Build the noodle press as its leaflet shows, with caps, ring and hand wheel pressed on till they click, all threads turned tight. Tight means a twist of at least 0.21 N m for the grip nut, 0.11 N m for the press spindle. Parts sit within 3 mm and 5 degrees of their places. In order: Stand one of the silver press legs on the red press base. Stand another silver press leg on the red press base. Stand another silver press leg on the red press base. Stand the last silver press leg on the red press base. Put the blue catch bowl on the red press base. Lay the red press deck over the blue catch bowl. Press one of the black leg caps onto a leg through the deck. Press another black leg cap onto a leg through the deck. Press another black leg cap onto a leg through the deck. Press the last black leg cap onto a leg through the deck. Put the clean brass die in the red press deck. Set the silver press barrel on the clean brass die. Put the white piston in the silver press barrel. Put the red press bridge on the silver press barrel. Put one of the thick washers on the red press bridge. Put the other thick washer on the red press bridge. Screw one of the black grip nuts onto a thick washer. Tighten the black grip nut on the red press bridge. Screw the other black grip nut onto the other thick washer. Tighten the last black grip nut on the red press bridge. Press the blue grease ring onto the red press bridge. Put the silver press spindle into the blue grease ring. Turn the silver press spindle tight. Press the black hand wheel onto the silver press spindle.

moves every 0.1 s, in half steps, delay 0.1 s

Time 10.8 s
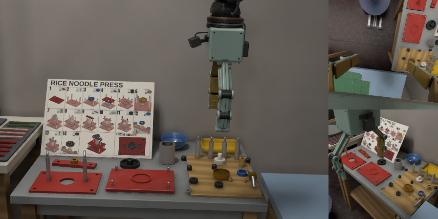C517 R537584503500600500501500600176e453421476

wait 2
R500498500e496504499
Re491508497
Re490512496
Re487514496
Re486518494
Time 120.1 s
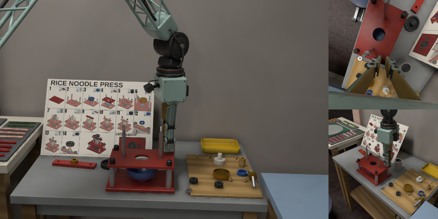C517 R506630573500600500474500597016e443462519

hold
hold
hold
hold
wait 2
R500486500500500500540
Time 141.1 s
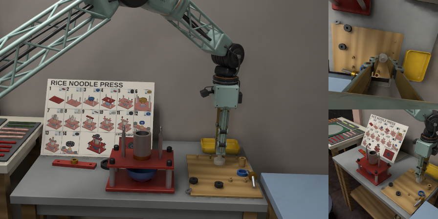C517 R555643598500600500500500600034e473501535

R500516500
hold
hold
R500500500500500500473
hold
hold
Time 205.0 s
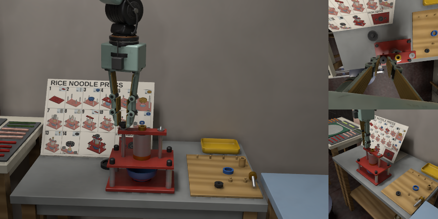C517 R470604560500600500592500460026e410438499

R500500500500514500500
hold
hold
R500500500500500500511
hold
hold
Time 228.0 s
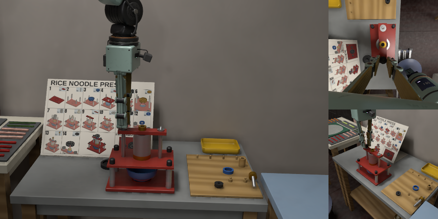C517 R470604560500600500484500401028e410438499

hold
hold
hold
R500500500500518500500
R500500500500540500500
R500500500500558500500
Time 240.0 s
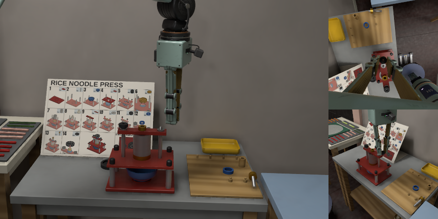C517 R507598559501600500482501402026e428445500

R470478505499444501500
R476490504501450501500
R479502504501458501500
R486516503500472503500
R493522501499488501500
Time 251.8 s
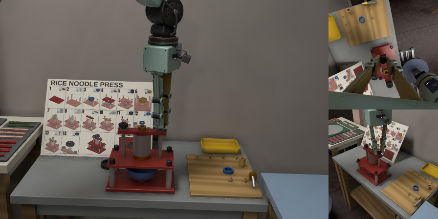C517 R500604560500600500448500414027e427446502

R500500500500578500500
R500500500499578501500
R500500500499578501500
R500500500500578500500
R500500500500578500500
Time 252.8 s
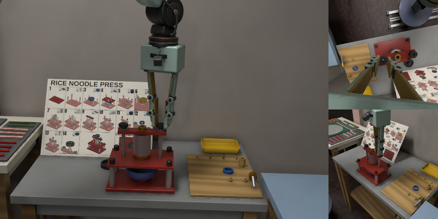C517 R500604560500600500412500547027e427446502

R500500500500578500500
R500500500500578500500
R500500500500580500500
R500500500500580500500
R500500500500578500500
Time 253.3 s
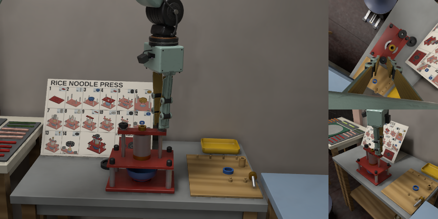C517 R500604560500600500469500595027e427446502

R500500500500578500500
R500500500500578500500
R500500500500578500500
R500500500500578500500
R500500500500580500500
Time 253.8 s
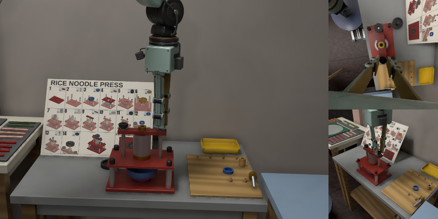C517 R500604560500600500543500590027e428446502

R500500500500578500500
R500500500500578500500
R500500500500578500500
R500500500500580500500
R500500500500578500500
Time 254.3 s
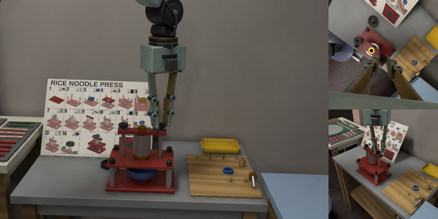C517 R500604560500600500593499536027e427446502

R500500500500578500500
R500500500500578500500
R500500500501578501500
R500500500501578501500
R500500500500574500500
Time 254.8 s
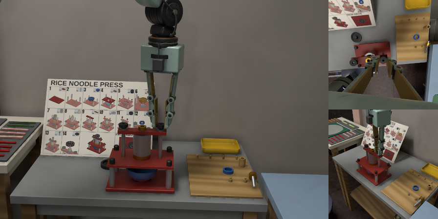C517 R500604560501600501592500462027e427446501

R501500501499546501500
hold
R500500500500502500500
hold
hold
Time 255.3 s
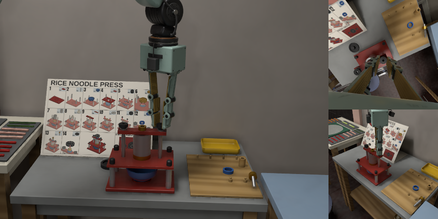C517 R500604560500600500582500443027e427446502

R500500500500500500510
hold
hold
hold
R500500500500496500500
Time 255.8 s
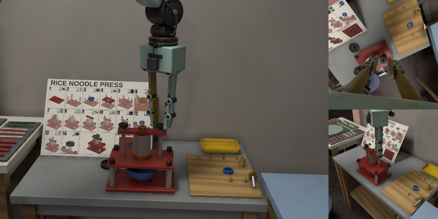C517 R500604560500600500582500443038e427446502

R500500500500480500500
R500500500500462500500
R500500500500442500500
R500500500500428500500
R500500500500422500500
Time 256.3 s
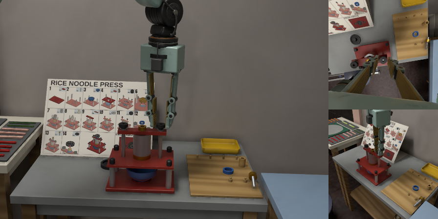C517 R500604560500600500599500483038e427446502

R500500500500422500500
R500500500500422500500
R500500500500422500500
R500500500500422500500
R500500500500420500500
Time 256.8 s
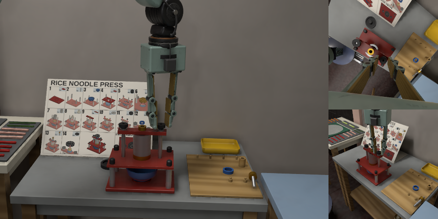C517 R500604560500600500583500555038e427446502

R500500500500420500500
R500500500500422500500
R501500501500422500500
R501500501500422500500
R500500500500422500500
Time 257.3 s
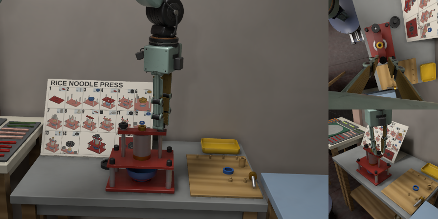C517 R500604560500600501522499598038e428446502

R499500499499420499500
R500500500499420499500
R500500500500422500500
R500500500500422500500
R500500500500422500500
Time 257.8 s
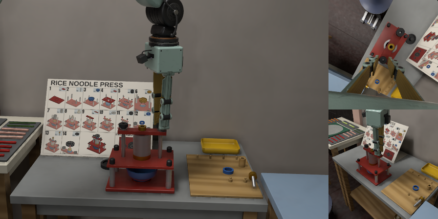C517 R500604560500600500448500586038e427446502

R500500500500422500500
R500500500500422500500
R500500500500422500500
R500500500500422500500
R500500500500420500500
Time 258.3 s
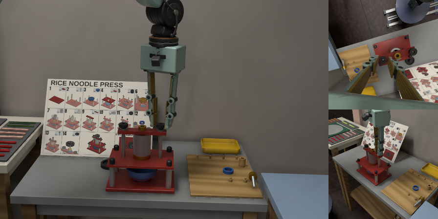C517 R500604560500600500404500527038e428446502

R500500500499420499500
R500500500499420499500
R500500500500422500500
R500500500500422500500
R500500500500422500500
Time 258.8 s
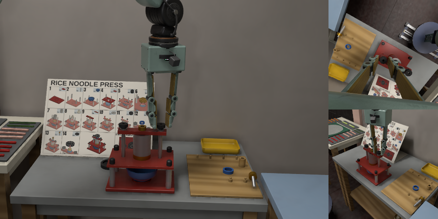C517 R500604560500600500412500453038e427446502

R500500500500422500500
R500500500500420500500
R500500500500420500500
R500500500500422500500
R500500500500424500500
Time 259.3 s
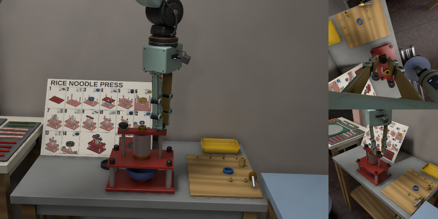C517 R500604560500600500469500405038e427446502

R500500500500422500500
R500500500500420500500
R500500500500426500478
R500500500500456500500
R500500500500486500500
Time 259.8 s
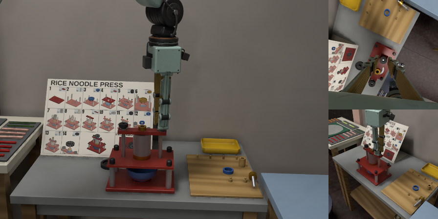C517 R500604560500600500533500406029e427446502

hold
hold
hold
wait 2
R500500500500520500500
R500500500500540500500
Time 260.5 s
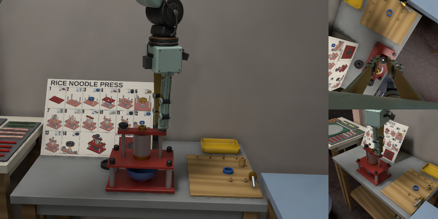C517 R500604560500600500532500405028e427446502

R500500500500558500500
R500500500500572500500
R500500500500578500500
R500500500500580500500
R500500500500578500500
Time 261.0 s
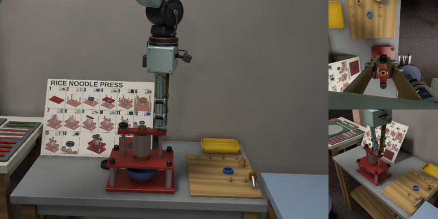C517 R500604560500600500469500405028e427446502

R500500500500578500500
R500500500500578500500
R500500500500578500500
R500500500500580500500
R500500500500580500500
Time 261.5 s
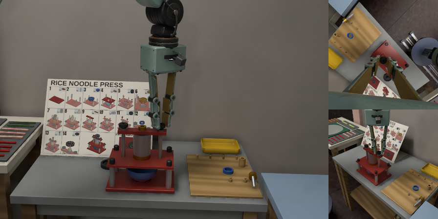C517 R500604560500600500412500452028e428446502

R500500500500578500500
R500500500500578500500
R500500500500580500500
R500500500500578500500
R500500500500578500500
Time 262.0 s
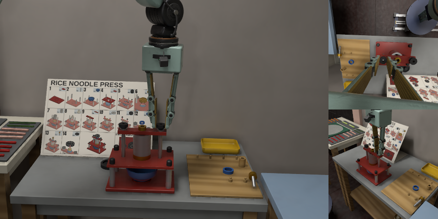C517 R500604560500600500403500526028e428446502

R501500501500578500500
R501500501500578500500
R500500500500580500500
R500500500500580500500
R500500500500578500500
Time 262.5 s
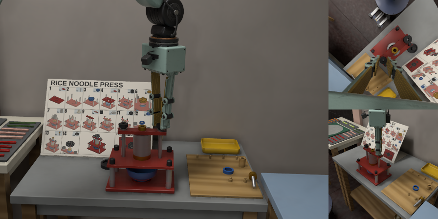C517 R500604560500600500448500586028e428446502

R500500500500578500500
R500500500500578500500
R500500500500578500500
R500500500500580500500
R500500500500580500500
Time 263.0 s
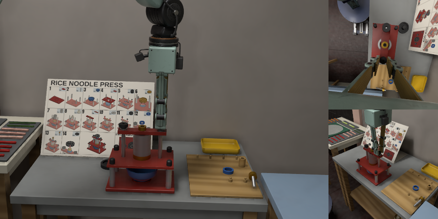C517 R500604560500600500521500598028e428446502

R500500500500578500500
R500500500500578500500
R500500500500578500500
R500500500500578500500
R500500500500580500500
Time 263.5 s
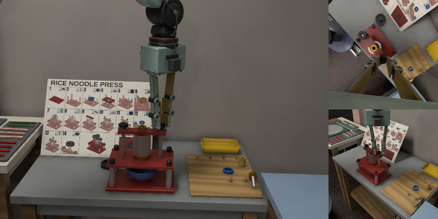C517 R500604560500600500583500556028e428446502

R500500500500578500500
R500500500500578500500
R500500500500578500500
R500500500500578500500
R500500500500580500500
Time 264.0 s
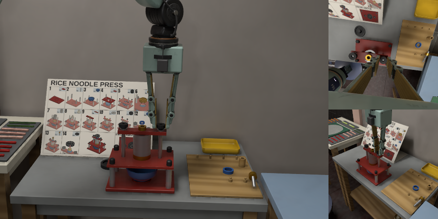C517 R500604560500600500599500484028e428446502

R500500500500574500500
R500500500500544500500
R500500500500514500500
hold
hold
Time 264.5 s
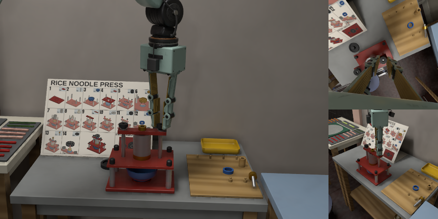C517 R500604560500600500583500444028e428446502

R500500500500500500510
hold
hold
hold
R500500500500490500500
R500500500500472500500
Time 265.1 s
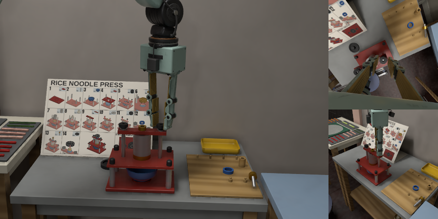C517 R500604560500600500583500445038e428446502

R500500500500452500500
R500500500500434500500
R500500500500424500500
R500500500500422500500
R500500500500422500500
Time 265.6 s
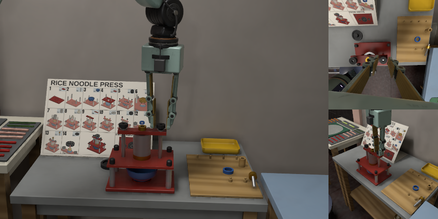C517 R500604560500600500600500498038e428446502

R500500500500422500500
R500500500500422500500
R500500500500420500500
R500500500500420500500
R500500500500422500500
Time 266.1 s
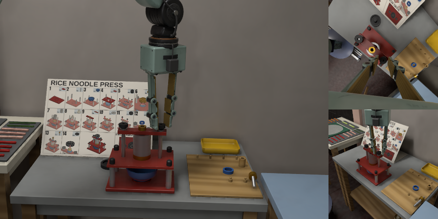C517 R500604560500600500573500568038e428446502

R500500500500422500500
R500500500500422500500
R500500500500422500500
R500500500500422500500
R500500500500420500500
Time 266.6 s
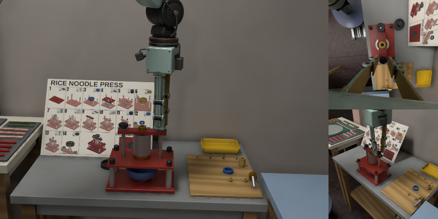C517 R500604560500600500507500600038e428446502

R500500500500422500500
R500500500499422499500
R500500500499422499500
R500498500500422500500
R500500500500420500500
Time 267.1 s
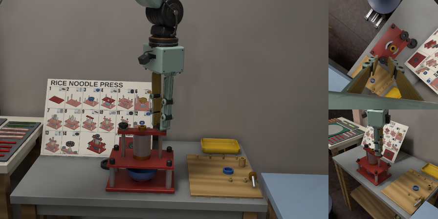C517 R500604560500600500436500577038e428446502

R500500500500420500500
R500500500500422500500
R501500499500424500500
R500500500500422500500
R500500500500420500500
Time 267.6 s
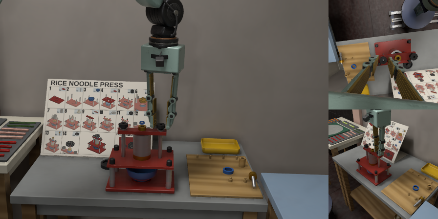C517 R500604560500600500401500512038e428446502

R500500500500420500500
R500500500500422500500
R500500500500424500500
R500500500500422500500
R500500500500420500500
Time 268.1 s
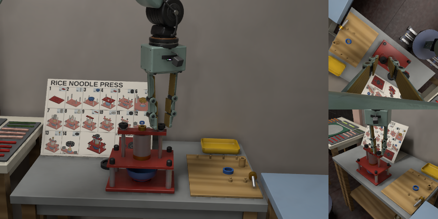C517 R500604560500600500420500440038e428446502

R500500500500422500500
R500500500500422500500
R500500500500422500500
R500500500500422500500
R500500500500420500500
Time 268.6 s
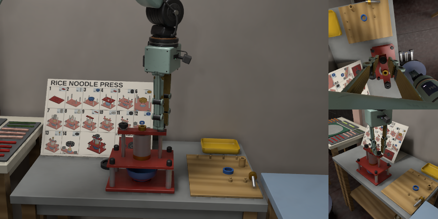C517 R500604560500600500484500401038e428446502

R500500500500420500500
R500500500500440500477
R500500500500472500500
hold
hold
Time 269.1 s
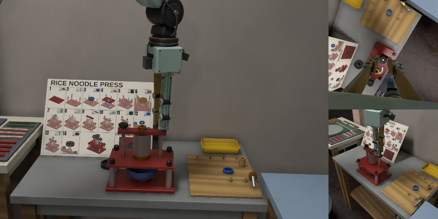C517 R500604560500600500534500406029e428446502

hold
hold
hold
hold
R500500500500518500500
R500500500500540500500
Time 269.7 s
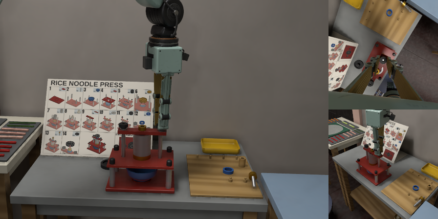C517 R500604560500600500528500404028e428446502

R500500500500558500500
R500500500500572500500
R500500500500580500500
R500500500500580500500
R500500500500578500500
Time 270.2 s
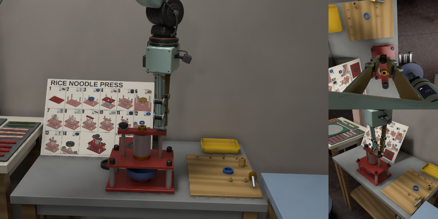C517 R500604560500600500462500408028e428446502

R500500500500576500500
R500500500500578500500
R500500500500580500500
R500500500500580500500
R500500500500580500500
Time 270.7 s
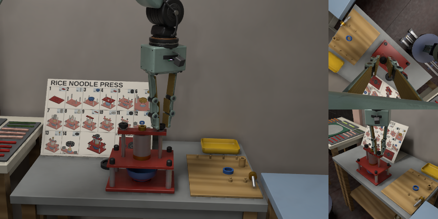C517 R500604560500600500409500459028e428446502

R500500500500578500500
R500500500500578500500
R500500500500578500500
R500500500500580500500
R500500500500578500500
